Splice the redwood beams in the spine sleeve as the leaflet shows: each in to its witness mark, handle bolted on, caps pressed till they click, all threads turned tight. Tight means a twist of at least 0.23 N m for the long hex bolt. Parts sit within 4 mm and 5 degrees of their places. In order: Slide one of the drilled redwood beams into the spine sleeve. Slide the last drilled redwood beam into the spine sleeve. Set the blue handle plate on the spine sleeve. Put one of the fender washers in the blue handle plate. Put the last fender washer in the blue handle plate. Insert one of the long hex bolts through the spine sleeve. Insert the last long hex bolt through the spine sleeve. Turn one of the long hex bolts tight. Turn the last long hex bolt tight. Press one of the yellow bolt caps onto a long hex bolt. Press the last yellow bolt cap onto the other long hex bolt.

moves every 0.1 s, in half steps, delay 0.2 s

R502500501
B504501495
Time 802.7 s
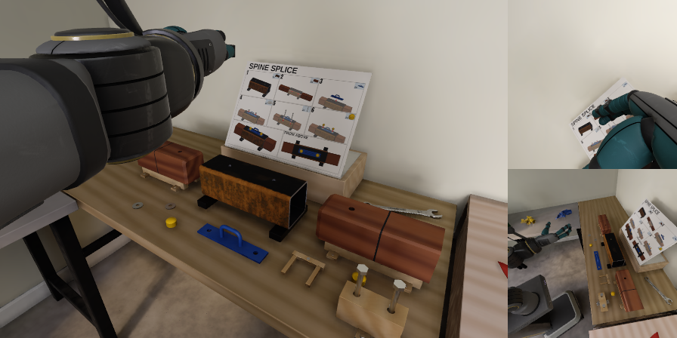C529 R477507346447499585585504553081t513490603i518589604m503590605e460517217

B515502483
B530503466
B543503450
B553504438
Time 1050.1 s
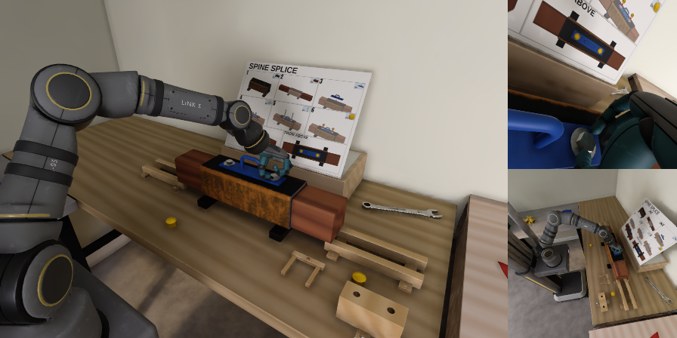C529 R512598416500600500595500530013t514521591i515557591m505536562e427529361

R500498504500448500500
R501504503501412503500
R502504501502402501500
R502498501503426499500
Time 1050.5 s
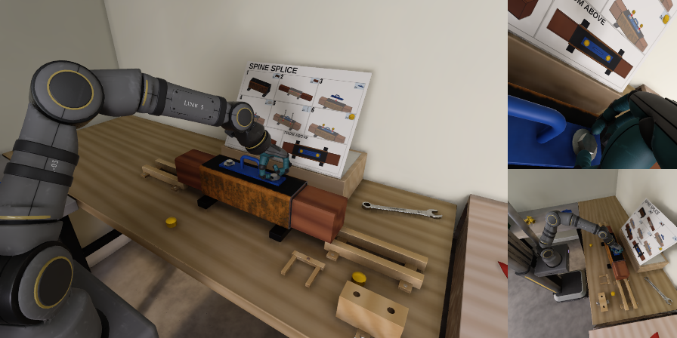C529 R512598417500600499589501545013t514521591i515557592m505536562e430527358

hold
Rt499499501
R500498500t499500500
hold
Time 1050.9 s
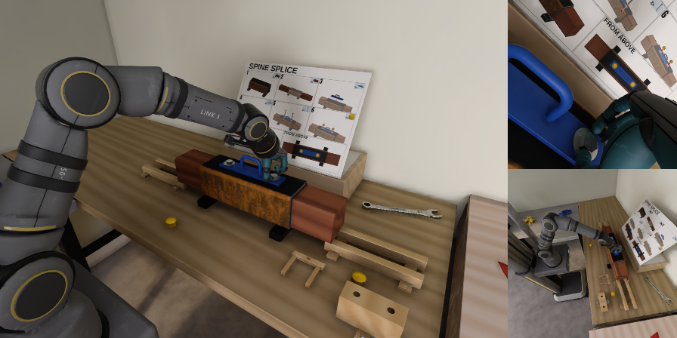C529 R512598417500600500566500575013t515522590i514558592m505536562e440523349

hold
Rt501502500
Rt501505500
R500500500500502500500
hold
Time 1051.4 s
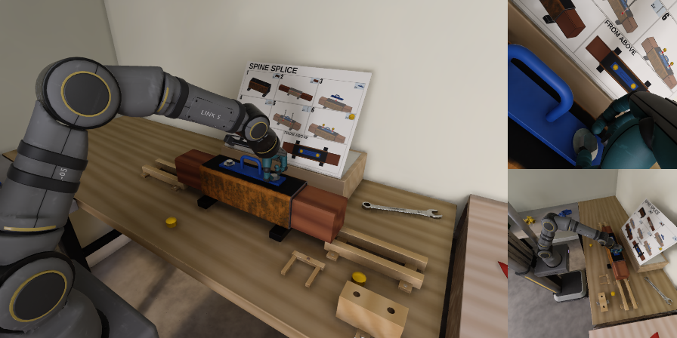C529 R512598417500600500565500576012t514522591i514558592m505536562e441523348

R501500503t500499499i500498499
Rt500504497i501493497m500500499
Rt501511494i502487494m500500497
Rt502516492i503485492
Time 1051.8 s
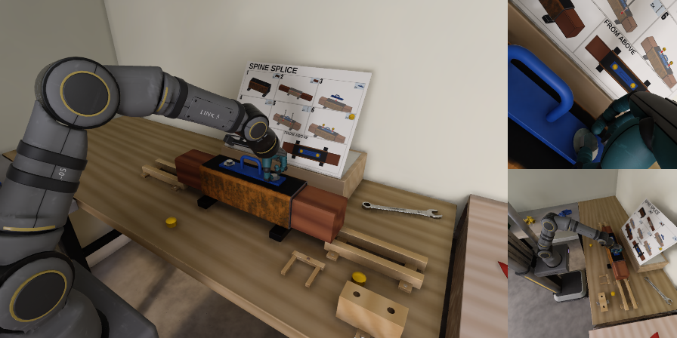C529 R512598417500600500566500575010t515524590i514556591m505536562e440523348

R502498501i502489495m500500497
Rt502518492i502487494m500500497
Rt502518491
R501500503500512500500i501486493m500500497
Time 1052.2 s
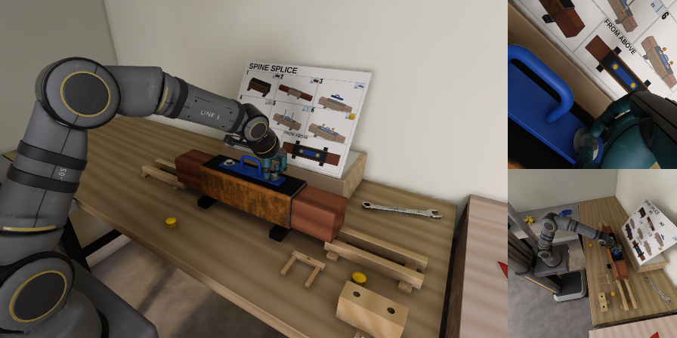C529 R512598417500600500566500575006t515526590i516551590m505536559e440523348

R501502503500524500500i497487492
R502502501500536500500
R504502500500542500500m500500498
R503502497500542500500
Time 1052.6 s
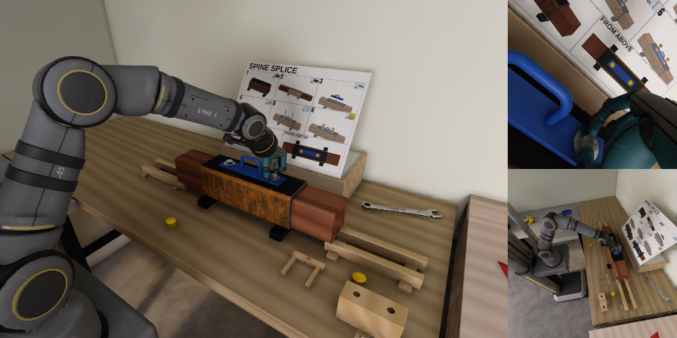C529 R511598417500600500571500570005t513526591i517551591m505536555e439523349

R503500497500540500500
R503500497500530500500
Rt507518490m500501499
hold
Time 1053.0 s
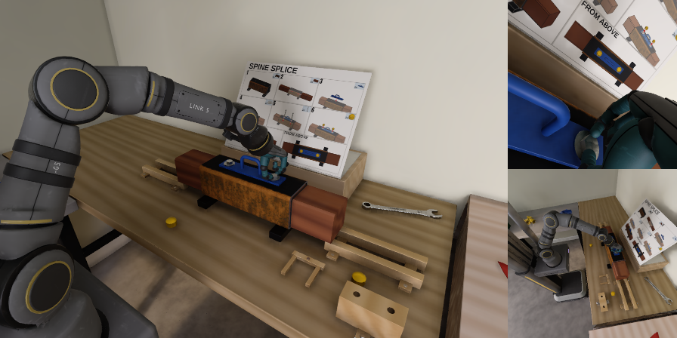C529 R511598417500600500584500554006t510526591i515551591m505536554e434525354

hold
hold
R505502498500504500500t509519489
R506500496500512500500
R504500495500520500500
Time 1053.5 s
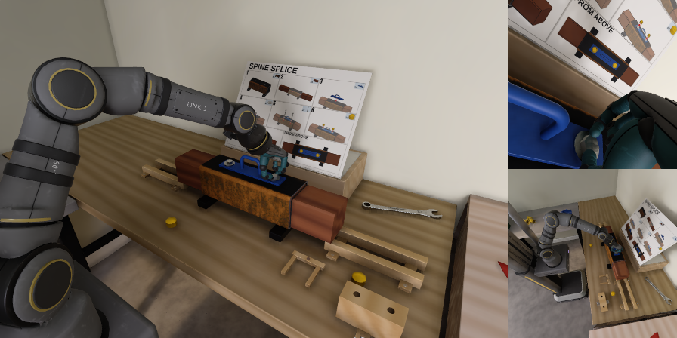C529 R511598417500600500587500549006t510526591i516551591m505537553e432525355

R503500497500528500500
R503500497500530500500
R503500497500526500500
hold
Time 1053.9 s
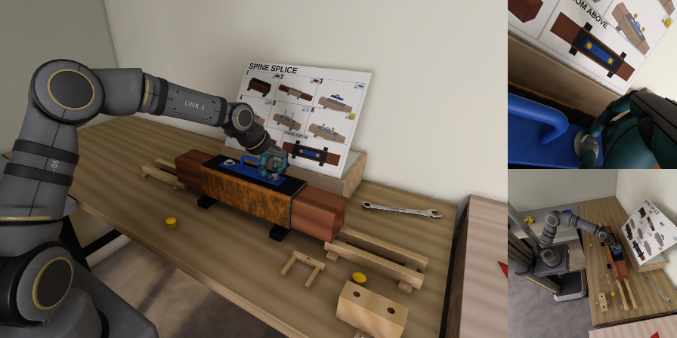C529 R511598417500600500591500541007t510525591i516552591m505537553e430526357

hold
hold
Rt511519489
hold
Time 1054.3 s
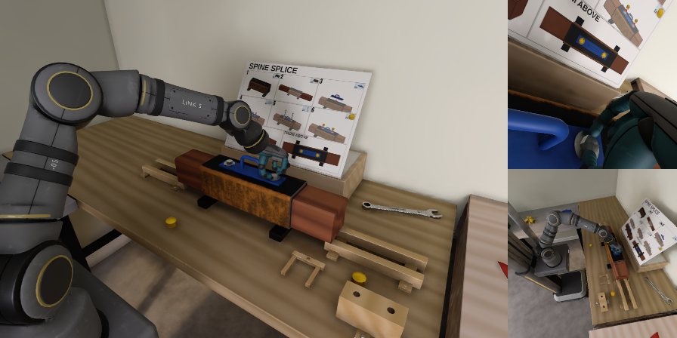C529 R511598417500600500594500533007t510525591i516552591m505537553e428528360

R504502495500506500500
R504502495500512500500
R504502495500516500500
R504502495500514500500
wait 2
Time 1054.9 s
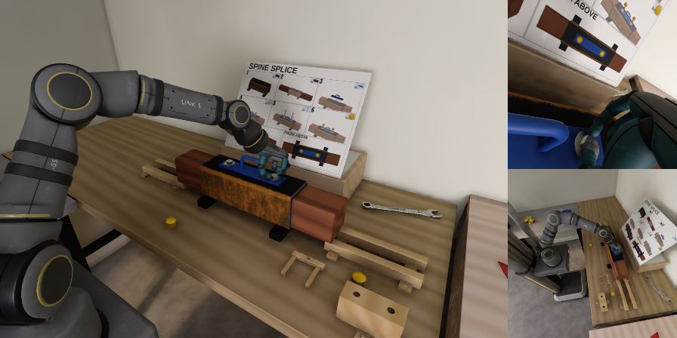C529 R511598417500600500595500530007t511525591i516552591m505537553e427529361

Rt504519489i503484491
Rt500517491
R501498496500500500500
Rt496507497i503486491
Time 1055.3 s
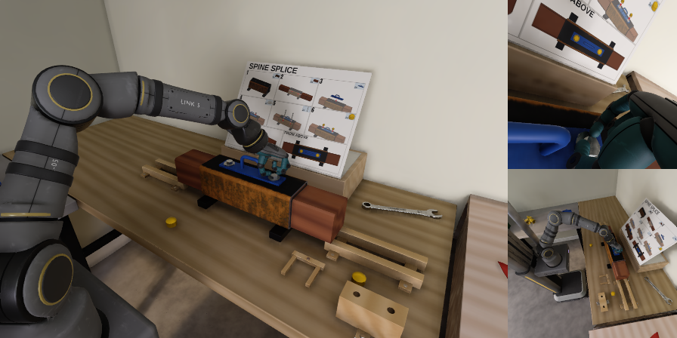C529 R511598418500600501596500526004t521528590i515551591m505537553e427530362

Rt496505499i503486492
R495498496i503485491
Rt496506497i503484490
Rt497507496i504483489
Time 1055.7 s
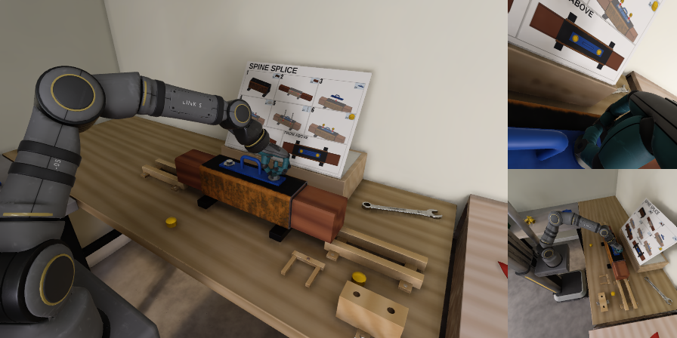C529 R512598418500600501596500526000t521542584i516548591m505537553e427530362

Ri504483489
Rt496505497i503484490
Rt496497501i502492494m500500503
Rt494486505i500504499m500500506
Rt493480506i498510500m500499509
Rt493481505i498509500
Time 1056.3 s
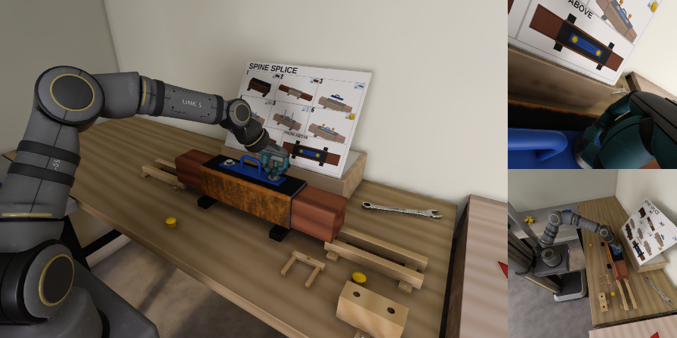C529 R512598418500600501596499526000t521541585i516548592m505537554e427530362

Rt496482504i499507500
Rt497485503i500503500
Rt498488503i500501500
Rt499493502
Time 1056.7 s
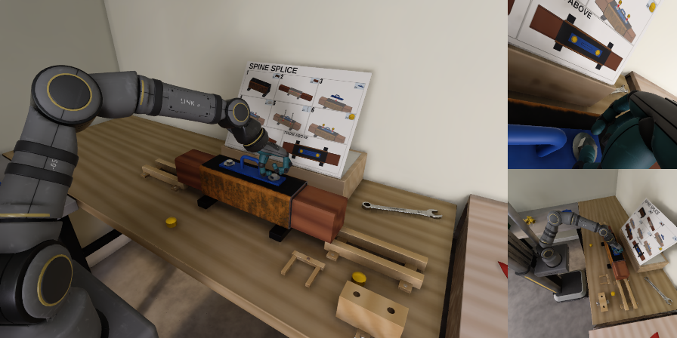C529 R512597417500600501596499526010t514524588i514557591m505536562e427530361

Rt501502500
Rt502506499
hold
hold
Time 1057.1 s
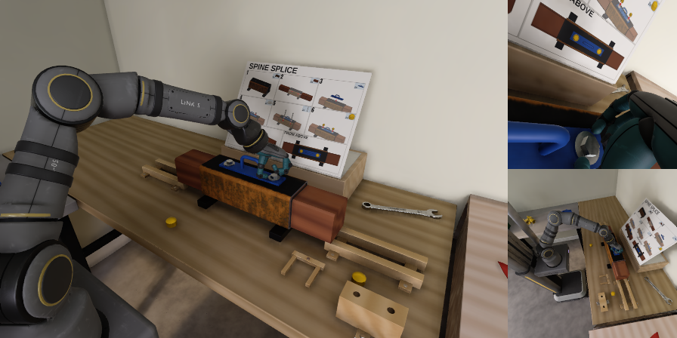C529 R511598417500600500596500526018t513517591i514558591m505536562e427530362

R501482496t500498500i500503500
R503462493500502500500t499494500i499506500
R498438493
R485426494
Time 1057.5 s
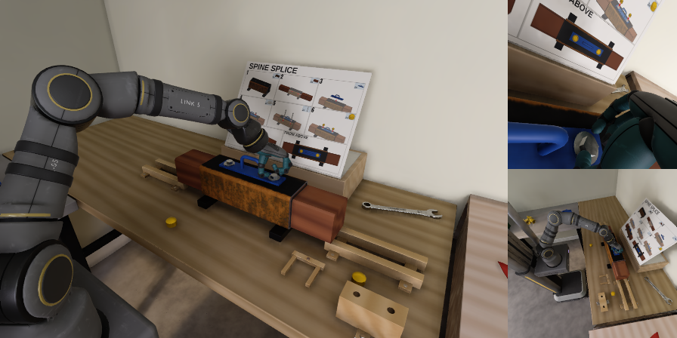C529 R511597417500600500596500526016t514520590i514559591m505536562e427530361

R448438491499504502500
R407458487499508502500
R371482484499512502500
R353494482500514500500
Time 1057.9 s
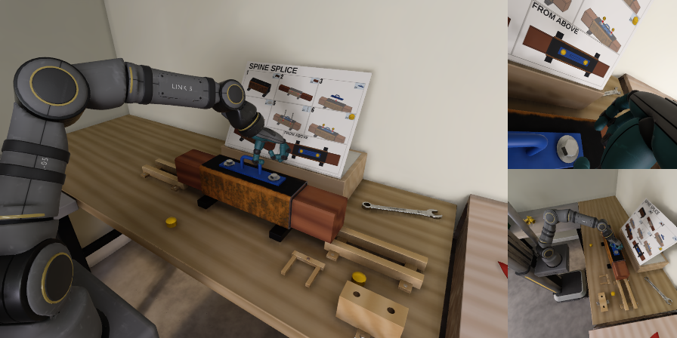C529 R507586416500600501597500525023t514515590i513564591m505536562e425526358

R347498481498514499500
R345500481498514499500e414484438
R345500481497514501500
R345502481499514502500
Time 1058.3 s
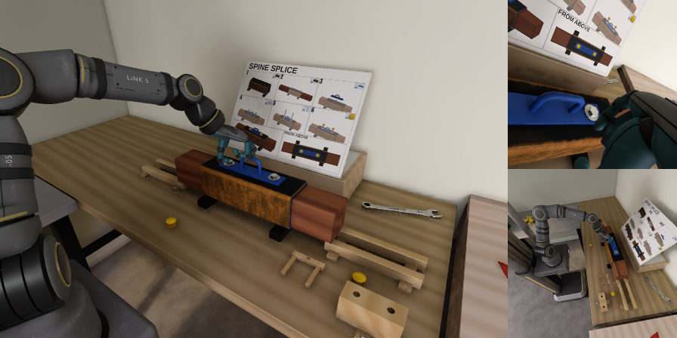C529 R484585414500600501598500518023t514515590i513564591m505536562e411521349

R346504479499516502500
R349512480500516500500
R364540481498516499500
R384574485500516500500
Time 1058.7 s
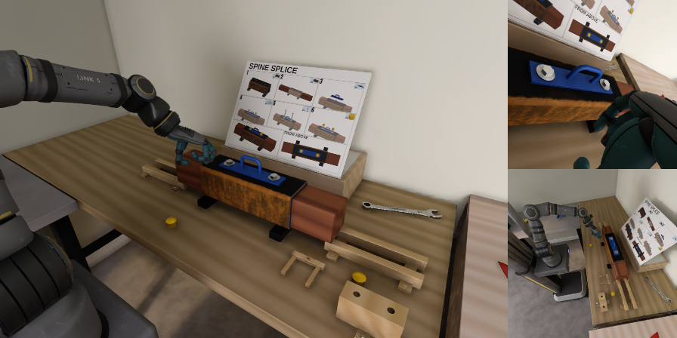C529 R459585411500600501599500510023t514515590i513564591m505536562e399519339

R422608490499516502500
R457632495499516502500
R486636497499514502500
R498628499499512502500
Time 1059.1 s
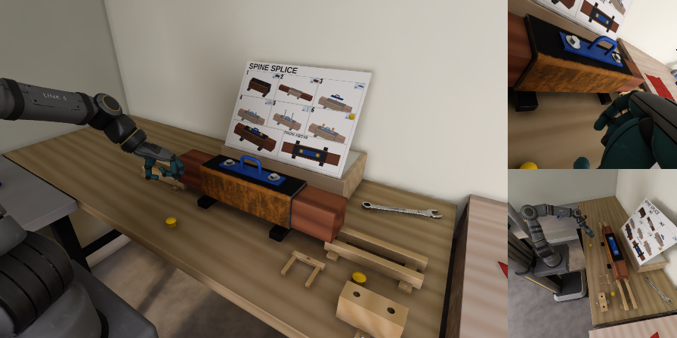C529 R441597409501600501600499501023t514515590i513564591m505536562e388523336

R501606498499510502500
R503580499500508500500
R503550499
hold
